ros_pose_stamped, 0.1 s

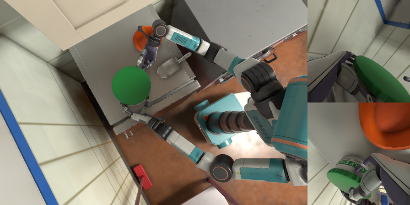R 392 -544 96, 86 50 2, 1 1 -100, 79, tips 14 7 122, 24 67 123, 4 136 110, -13 57 118, -16 28 70. L 494 -403 78, -24 -93 -26, -95 28 -12, 93, tips 20 20 118, 24 -118 111, 5 -110 121, -13 -105 120, -28 -102 98. Camera 478 -232 1207, -6 -10 -99, -87 50 0
right_pose: {position: {x: 0.3916, y: -0.5441, z: 0.0963}, orientation: {x: -0.608, y: 0.350, z: -0.354, w: 0.619}}
right_gripper: {position: 0.0793}
right_thumb: {thumb_x: 0.0140, thumb_y: 0.0074, thumb_z: 0.1222}
right_index: {index_x: 0.0243, index_y: 0.0672, index_z: 0.1235}
right_middle: {middle_x: 0.0035, middle_y: 0.1363, middle_z: 0.1103}
right_ring: {ring_x: -0.0127, ring_y: 0.0568, ring_z: 0.1180}
right_little: {little_x: -0.0165, little_y: 0.0281, little_z: 0.0697}
left_pose: {position: {x: 0.4935, y: -0.4033, z: 0.0785}, orientation: {x: 0.445, y: -0.659, z: 0.401, w: 0.455}}
left_gripper: {position: 0.0931}
left_thumb: {thumb_x: 0.0198, thumb_y: 0.0204, thumb_z: 0.1177}
left_index: {index_x: 0.0235, index_y: -0.1180, index_z: 0.1114}
left_middle: {middle_x: 0.0048, middle_y: -0.1104, middle_z: 0.1206}
left_ring: {ring_x: -0.0125, ring_y: -0.1047, ring_z: 0.1200}
left_little: {little_x: -0.0284, little_y: -0.1015, little_z: 0.0984}

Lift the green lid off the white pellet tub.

right_pose: {position: {x: 0.3924, y: -0.5435, z: 0.1006}, orientation: {x: -0.611, y: 0.350, z: -0.354, w: 0.616}}
right_gripper: {position: 0.0788}
right_thumb: {thumb_x: 0.0139, thumb_y: 0.0081, thumb_z: 0.1222}
right_index: {index_x: 0.0238, index_y: 0.0673, index_z: 0.1234}
right_middle: {middle_x: 0.0028, middle_y: 0.1346, middle_z: 0.1116}
right_ring: {ring_x: -0.0127, ring_y: 0.0588, ring_z: 0.1190}
right_little: {little_x: -0.0163, little_y: 0.0281, little_z: 0.0696}
left_pose: {position: {x: 0.4919, y: -0.4044, z: 0.0786}, orientation: {x: 0.443, y: -0.660, z: 0.400, w: 0.456}}
left_thumb: {thumb_x: 0.0199, thumb_y: 0.0205, thumb_z: 0.1177}
left_index: {index_x: 0.0234, index_y: -0.1185, index_z: 0.1108}
left_middle: {middle_x: 0.0052, middle_y: -0.1059, middle_z: 0.1220}
left_ring: {ring_x: -0.0130, ring_y: -0.1052, ring_z: 0.1199}
